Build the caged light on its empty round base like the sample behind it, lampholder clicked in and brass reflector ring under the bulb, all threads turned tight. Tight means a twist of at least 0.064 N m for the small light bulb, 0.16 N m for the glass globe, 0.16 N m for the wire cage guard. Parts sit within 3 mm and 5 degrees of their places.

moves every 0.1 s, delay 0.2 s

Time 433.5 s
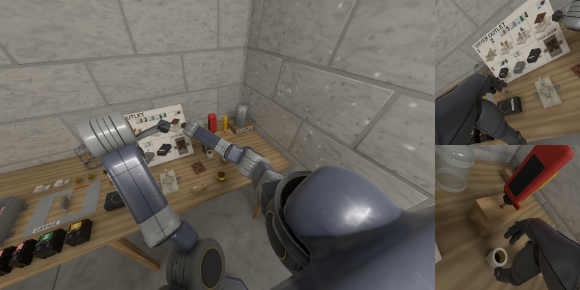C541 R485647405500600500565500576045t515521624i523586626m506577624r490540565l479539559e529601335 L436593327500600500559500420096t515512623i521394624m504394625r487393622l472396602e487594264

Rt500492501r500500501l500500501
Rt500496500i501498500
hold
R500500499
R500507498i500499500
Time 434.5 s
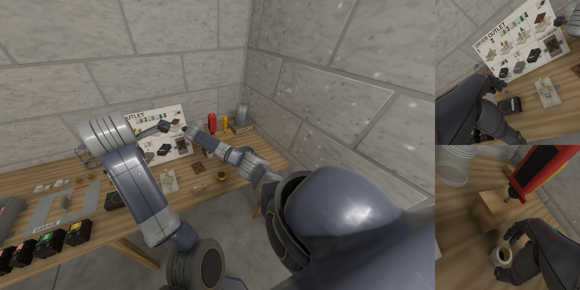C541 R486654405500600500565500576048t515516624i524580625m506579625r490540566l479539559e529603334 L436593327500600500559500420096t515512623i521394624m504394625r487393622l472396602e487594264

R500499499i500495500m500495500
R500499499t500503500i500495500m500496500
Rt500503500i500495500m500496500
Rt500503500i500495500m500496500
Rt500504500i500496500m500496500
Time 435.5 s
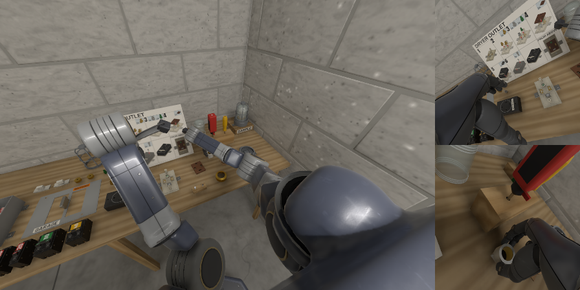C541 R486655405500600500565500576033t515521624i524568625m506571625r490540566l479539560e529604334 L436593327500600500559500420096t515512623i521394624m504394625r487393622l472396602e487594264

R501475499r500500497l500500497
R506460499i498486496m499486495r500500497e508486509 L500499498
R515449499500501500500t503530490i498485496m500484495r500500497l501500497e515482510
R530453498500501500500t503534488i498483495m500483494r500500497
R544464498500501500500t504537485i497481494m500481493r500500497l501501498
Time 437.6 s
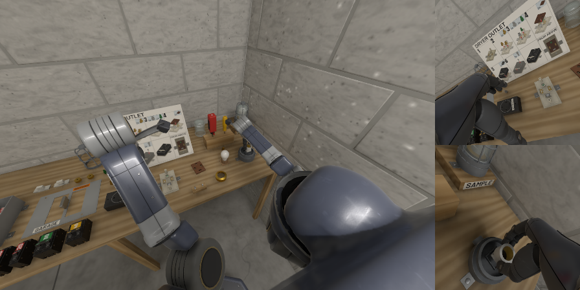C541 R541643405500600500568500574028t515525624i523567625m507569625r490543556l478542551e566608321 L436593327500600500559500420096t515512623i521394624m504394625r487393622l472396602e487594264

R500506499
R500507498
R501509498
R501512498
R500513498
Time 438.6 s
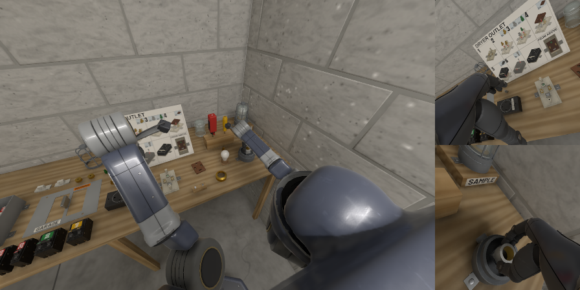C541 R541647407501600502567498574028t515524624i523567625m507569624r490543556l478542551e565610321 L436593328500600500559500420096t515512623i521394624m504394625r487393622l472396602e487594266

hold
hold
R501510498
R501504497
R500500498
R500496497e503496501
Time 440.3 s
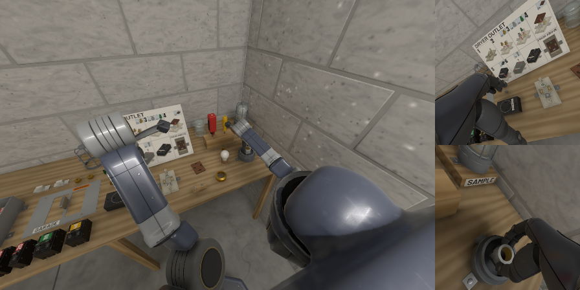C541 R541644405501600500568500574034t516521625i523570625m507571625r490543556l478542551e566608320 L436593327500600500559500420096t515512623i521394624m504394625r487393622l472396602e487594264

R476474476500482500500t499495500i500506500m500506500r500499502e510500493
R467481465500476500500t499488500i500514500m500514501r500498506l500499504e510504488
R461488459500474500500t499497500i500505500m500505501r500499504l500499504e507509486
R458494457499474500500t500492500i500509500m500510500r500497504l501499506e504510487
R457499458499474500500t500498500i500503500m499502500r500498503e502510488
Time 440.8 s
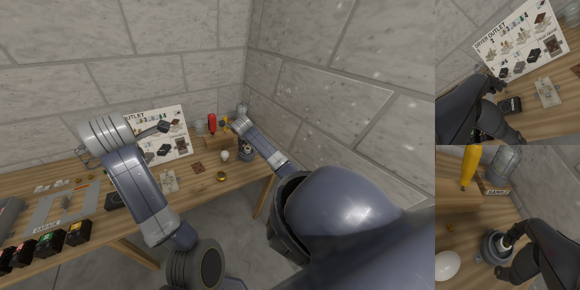C541 R527632391500600501539499592054t515512624i523581625m507582625r490541561l478540554e570610316 L436593327500600500559500420096t515512623i521394624m504394625r487393622l472396602e487594264

R458506459500474500500t500493500i500507500m499506500r500499503l501499504e500511486
R461514460500474500500t500497500i500503500m500501500r500500502l500500502e500513483
R467526467499474500500t500495500i500505500m500504500e502515478
R476535476499476501500t500496500i500504500m500503500r500501501e504514475
R486533486500482501500m500503500r500501501e505510477
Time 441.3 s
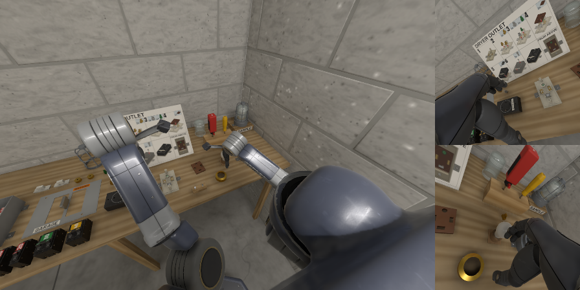C541 R505639370501600500490500599066t515506625i523587625m506587625r490539564l478539559e571617307 L436593327500600500559500420096t515512623i521394624m504394625r487393622l472396602e487594264

R495525494500488501500m500502500r500501501
R499514498500494500500
Rr500500501
hold
hold
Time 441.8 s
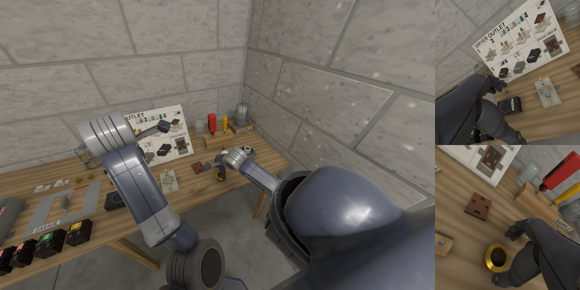C541 R502650367500600500470500595072t515503625i523590625m506591625r490540566l478539559e573620299 L436593327500600500559500420096t515512623i521394624m504394625r487393622l472396602e487594264

R501506498
R501514498
R500516499t500505500i500498500m500498500r500500499
R499514499t500503500i500497500m500497500r499500500
R500509499t500504500i500495500m500495500
Rt500504500i500495500m500495500
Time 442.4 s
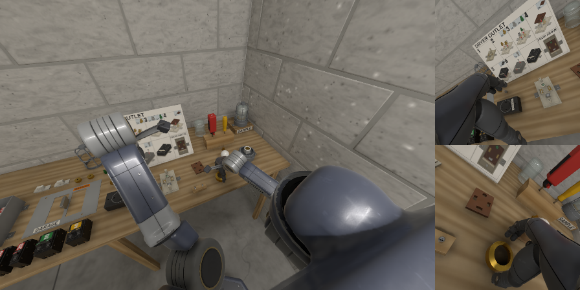C541 R502656367500600500470500595069t515505625i523589625m506590625r490540566l478539559e572622296 L436593327500600500559500420096t515512623i521394624m504394625r487393622l472396602e487594264

R500500499i500495500m500495500
Rt500504500i500495500m500495500
Rt500504500i500495500m500495500r501500500
R499499498t500504500i500495500m500495500
Rt500499500i501500500m500495500
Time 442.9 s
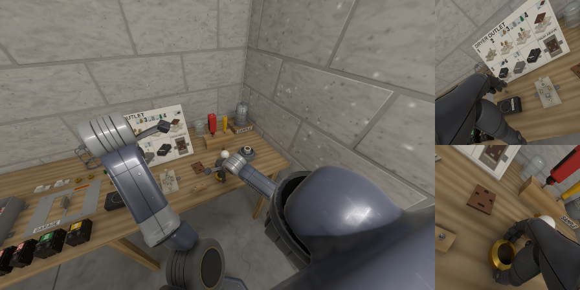C541 R502658367500600500470500595056t515510625i523581625m506582625r490540566l478539559e572622295 L436593327500600500559500420096t515512623i521394624m504394625r487393622l472396602e487594264

Rt500502500i500499500m500499500
Rt500508499i500497499m500498499r500500499l501500499
Rt501515499i499494500m500496499r500500497l501500497
R500497499t501515498i499493499m500494498
R500488499t501515498i499491499m500492498r500500497
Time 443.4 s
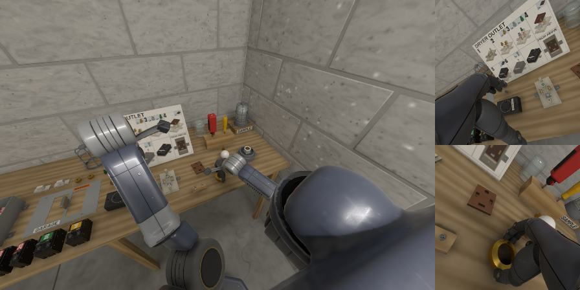C541 R502658367500600500470500595053t515512624i524580625m506580625r491540565l479539558e572622295 L436593327500600500559500420096t515512623i521394624m504394625r487393622l472396602e487594264

R501476500m500491498r500500497l500500498e505491512
R507462505l500500498e509484520
R513453512t500515499m500492499r500500497l500500498
R523457522m500493499r500500497l500501498
R533466531
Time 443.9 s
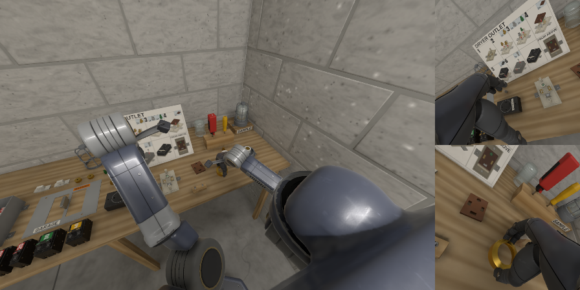C541 R505642370500600500470500595052t515512624i524579625m506579625r491540560l479540555e575616303 L436593327500600500559500420096t515512623i521394624m504394625r487393622l472396602e487594264

R539479537t501516498r499501498l500501498e515478510
R542490540e513481507
R544497542e509485506
R543501541r500501499l500501498e505487508
R540508538e502491508
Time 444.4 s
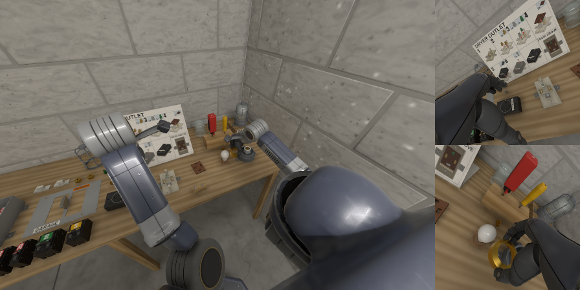C541 R526633391500600500470500595052t515512624i524579625m506579625r490540558l478541552e582605309 L436593327500600500559500420096t515512623i521394624m504394625r487393622l472396602e487594264

R535514533e498495508
R521519519r500501499e496501503
R506520505
R500512498
R499503497
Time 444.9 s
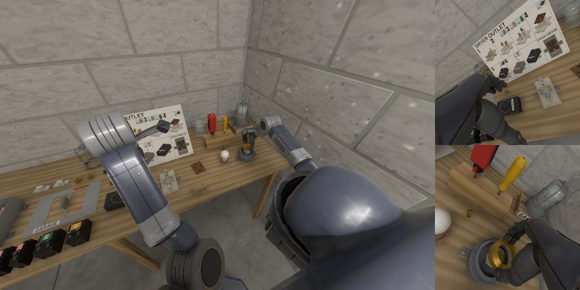C541 R541641405500600500470500595052t515512624i524579625m506579625r490542556l478542551e581604311 L435593327500600500559500420096t515512623i521394624m504394625r487393622l472396602e486594264

hold
hold
R500502499
R500505498
R500506498
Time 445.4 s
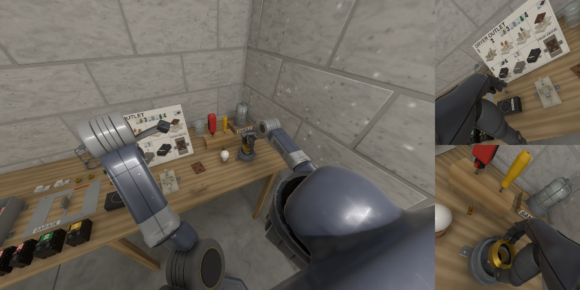C541 R541642405500600500470500595052t515512624i524579625m506579625r490542556l478542551e581604310 L436593327500600500559500420096t515512623i521394624m504394625r487393622l472396602e487594264

R500505498
R500504498
R500504498
R500504498
R500504499
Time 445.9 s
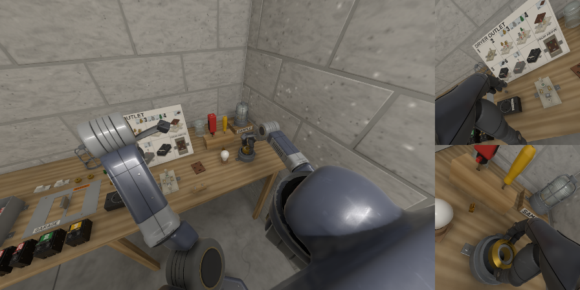C541 R541646405500600500470500595052t515512624i524579625m506579625r490542556l478542551e580606309 L436593327500600500559500420096t515512623i521394624m504394625r487393622l472396602e487594264

hold
hold
R499499498
hold
hold
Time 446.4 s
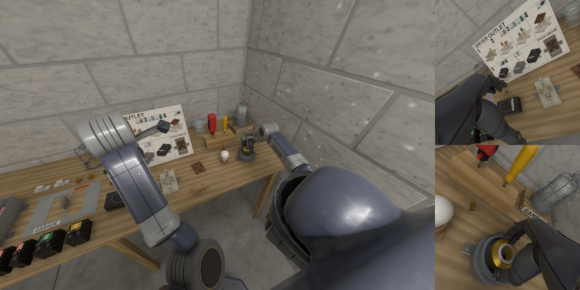C541 R541647405500600500470500595052t515512624i524579625m506579625r490542556l478542551e580607309 L436593327500600500559500420096t515512623i521394624m504394625r487393622l472396602e487594264

hold
R500498499t500508500i500496500m500496500
R500497499t499500500i500499500m500499500
Rt500498500i500501500m500501500
R499497498t500498500i500503500m500503500
Rt500497500i500504500m500504500
Rt500493500i500508500m500509500r500499502l500499501
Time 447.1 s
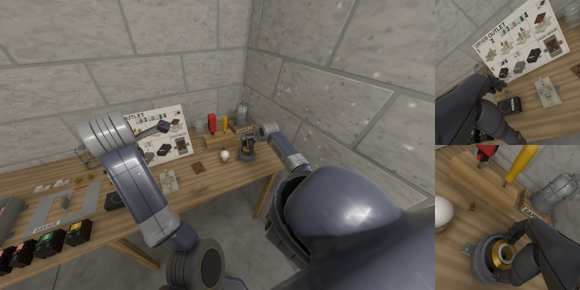C541 R541647405500600500470500595055t515510624i524580625m506580626r490542556l478542551e580607309 L436593327500600500559500420096t515512623i521394624m504394625r487393622l472396602e487594264

Rt500494500i500507500r500497503l501498505
Rt500497500r500499506l500499504
R500497499i500502500l501498504
R500488499r500499503l500499504
R498477498500498500500i500499500r500500505l501499505
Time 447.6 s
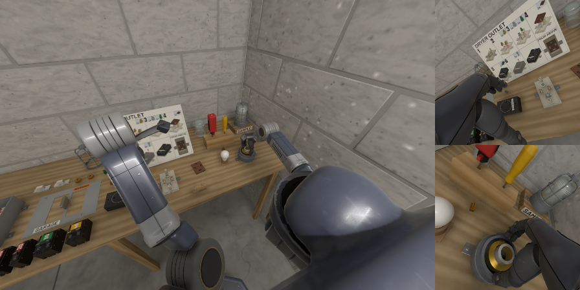C541 R541646405500600500470500595070t515504624i524589625m506589626r490540561l478540555e580606309 L436593327500600500559500420096t515512623i521394624m504394625r487393622l472396602e487594264

R489466494500491500500t501501500i500499500m500499500r500500502l500500502e506483510
R476460491500484500500t501503500i500498500m500498500r500501503l500500502
R460469486500479500500t501504500i500498500r500501501
R448482481500477500500t500503500i500498500m500497500r500500501
R445494480500477500500t500503500i500498500e488497515
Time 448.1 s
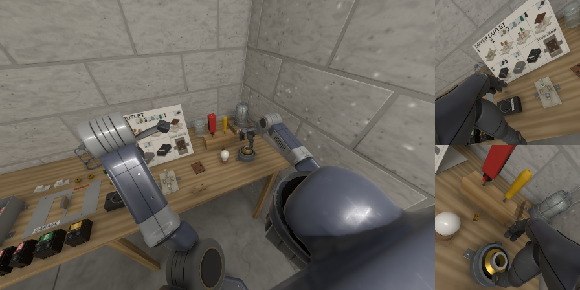C541 R533631403500600500454500589067t515505624i524588625m506588626r490540565l479539559e581600314 L435593327500600500559500420096t515512623i521394624m504394625r487393622l472396602e486594264

R449502482500478500500t500508500i500495500m500495499r500500498l501501498e487498514
R464510487500483500500t500502500i500498500m500499500r499500500l501500500
R480514492500489501500t500499500i500501500r500500501
R492509496500494501500i500502500r500500501l500500501
R499502498
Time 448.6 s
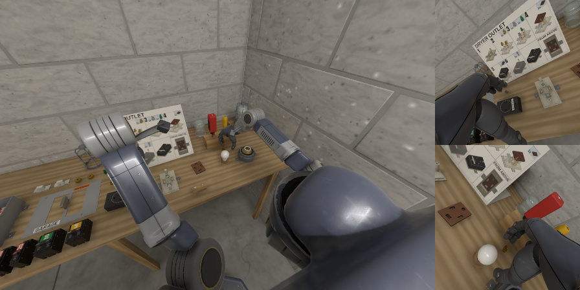C541 R508633394500600500423500564059t515511625i524584625m506585625r490540566l479539559e575600320 L436593327500600500559500420096t515512623i521394624m504394625r487393622l472396602e487594264

hold
R500499498
R500500498
R500507499
R500514499t500501500i500499500m500499500
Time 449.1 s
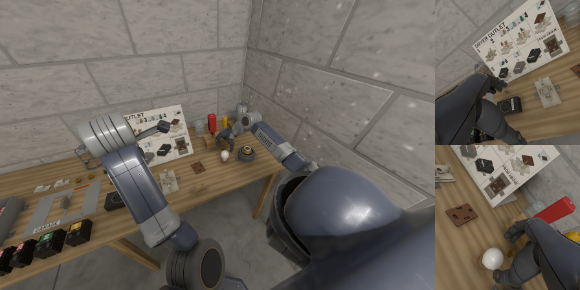C541 R507634394500600500422500562061t515509624i524585625m506585626r490540566l479539560e575601320 L436593327500600500559500420096t515512623i521394624m504394625r487393622l472396602e487595264

R500517498
R500518499
R500517499i500499500
R500514498t500504500i500496500m500496500
R500508498i500495500m500495500
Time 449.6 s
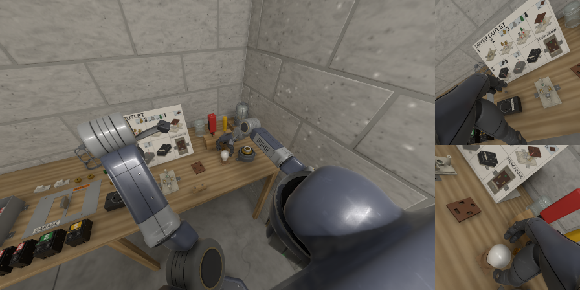C541 R507643394500600500422500562060t515509625i524584625m506585626r490540566l479539560e573605317 L436593327500600500559500420096t515512623i521394624m504394625r487393622l472396602e487595264

R500502499t500505500i500495500m500495500
Rt500504500i500495500m500495500e501497502
Rt500504500i500495500m500494500
Rt500504500i500495500m500494500
Rt500504500i500495500m500494500
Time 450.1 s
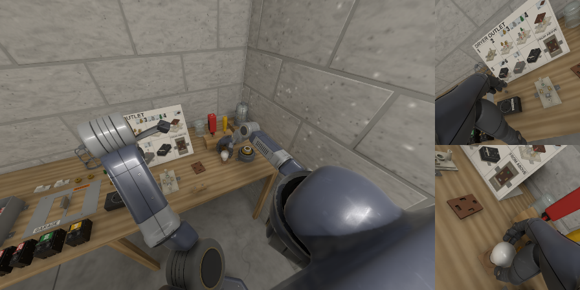C541 R508646394500600500422500562046t515515625i524577625m506577626r490540566l479539560e573606317 L436593327500600500559500420096t515512623i521394624m504394625r487393622l472396602e487594264

Rt500499500i500495500m500499500
Rt500504500i500499500m500498499
Rt500514498i499496499m500494498r500500498l500500498
Rt501523495i499492498m500490496r500500497
R500498498t502524494i499489497m500488496r500500497l501500497
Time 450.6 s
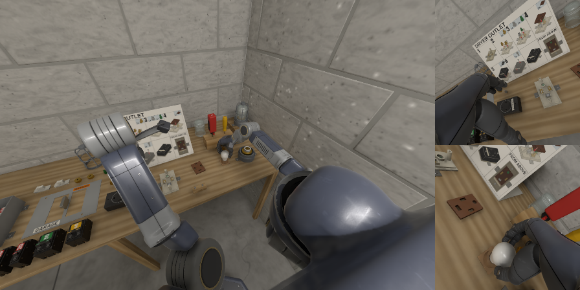C541 R508646394500600500422500562042t515516625i524574625m506574625r490540566l479539559e573606317 L436593327500600500559500420096t515512623i521394624m504394625r487393622l472396602e487594264

R500490498500497500500t502524494i499488497m500487496r500500497
R500481499500494500500r500500497l501501497
R500473499500492500500r500500497
R503468500500490500500r500500497l500500498
R516464504500487500500r500500497l500500498
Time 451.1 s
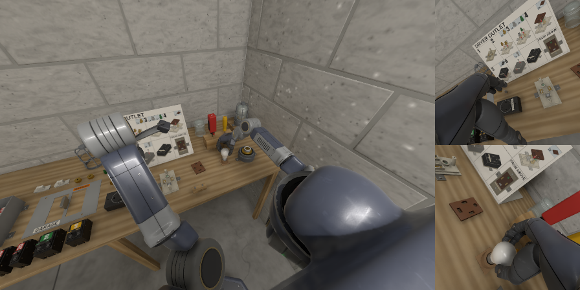C541 R508638394500600500417500556040t515518624i524573625m506573625r490540561l479540555e574602319 L436593327500600500559500420096t515512623i521394624m504394625r487393622l472396602e487594264

R530464509500485500500
R542473513500483500500r500501498l500501498e505474512
R549484515500482500500e502474513
R551493516500483500500e497476514
R546501514500484500500r499501499l500501499
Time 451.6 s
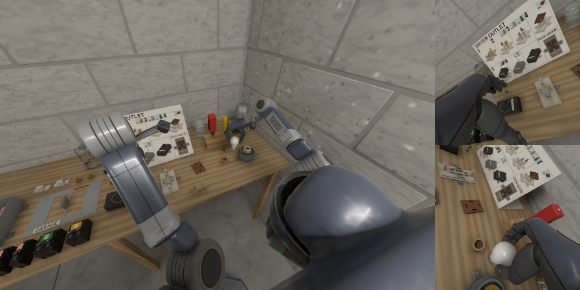C541 R526623400500600500404500529040t515518624i524573625m506573625r491541557l479541552e576590325 L436593327500600500559500420096t515512623i521394624m504394625r487393622l472396602e487594264

R531508509500488500500
R516512503500492499500
R506508500r500502499
hold
R500499498
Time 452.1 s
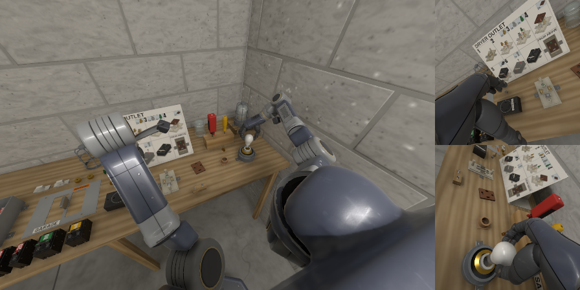C541 R540627405500600500401500510040t515518624i524573625m506573625r490542556l478542551e572584330 L435593327500600500559500420096t515512623i521394624m504394625r487393622l472396602e487594264

hold
hold
hold
R500500498
R500502498
R501504498
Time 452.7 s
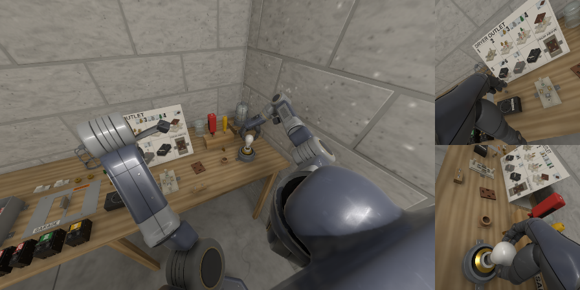C541 R541627405500600500401500510040t515518624i524573625m506573625r490543556l478542551e572584330 L436593327500600500559500420096t515512623i521394624m504394625r487393622l472396602e487594264

R501505498
R500505498
R499504498
R499504498
R500504498
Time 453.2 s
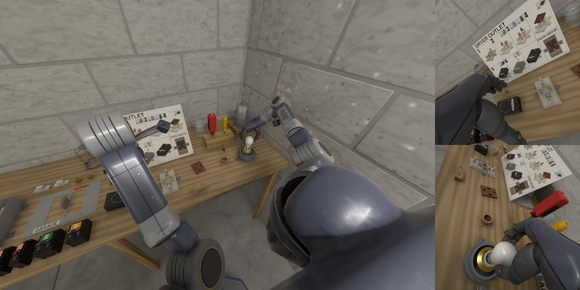C541 R541630405500600500401500510040t515518624i524573625m506573625r490543556l478542551e572585330 L436593327500600500559500420096t515512623i521394624m504394625r487393622l472396602e487594264

R500504498
R500504498
R500504498
R500504498
R500503499
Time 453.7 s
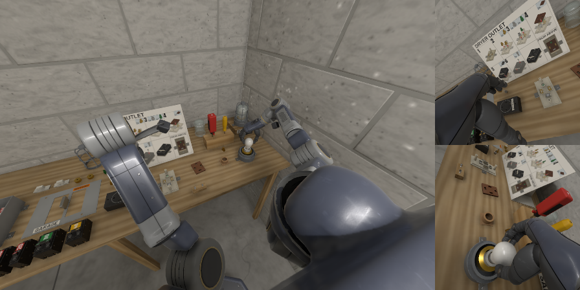C541 R541633405500600500401500510040t515518624i524573625m506573625r490543556l478542551e571586330 L436593327500600500559500420096t515512623i521394624m504394625r487393622l472396602e487594264

R500501499
hold
R500501499500499500500
hold
hold
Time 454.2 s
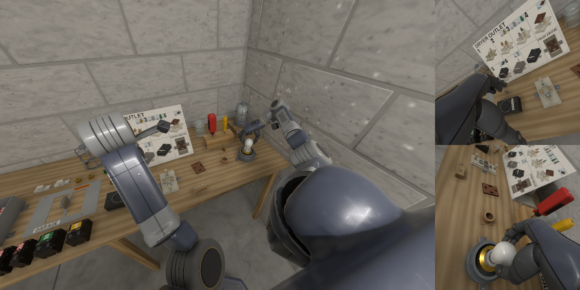C541 R541634405500600500400500510040t516518624i524573625m506573625r490543556l478542551e571586331 L436593327500600500559500420096t515512623i521394624m504394625r487393622l472396602e487594265

R500503499500509500500
R500505499500519500500
R500505498500531500500e522520474
R501505498500542499500e524522468
R501505498500546500500e519521469
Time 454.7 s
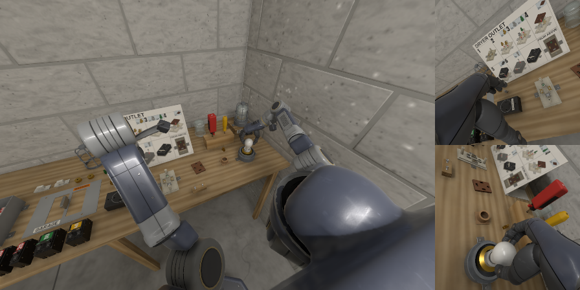C541 R541634406500600500407500536039t516518624i524572625m506573625r490543556l478542551e577592324 L436593327500600500559500420096t515512623i521394624m504394625r487393622l472396602e487594265

R500505499500546500500e513516475
R499505498500545500500e502520482
R500505498500545500500e493522489
R500505499500547500500t503524494i498489498e490516497
R500505498500548500500e487510506
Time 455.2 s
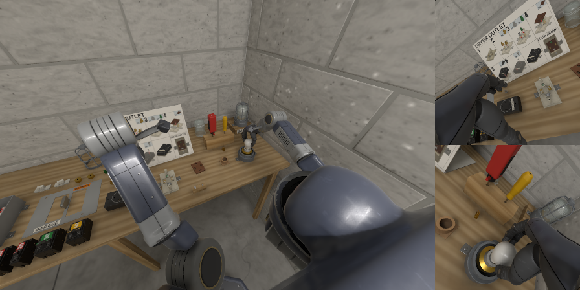C541 R541634406500600500475500597039t515518624i524572625m506573625r490543556l478542551e582602313 L436593328500600500559500420096t515512623i521394624m504394625r487393622l472396602e487594265

R499505498500548500500e482506513
R499505499499548500500e476503520
R499504499499548500500e472499525
R499504498500548500500e471493528
R499504498500548499500e469489528
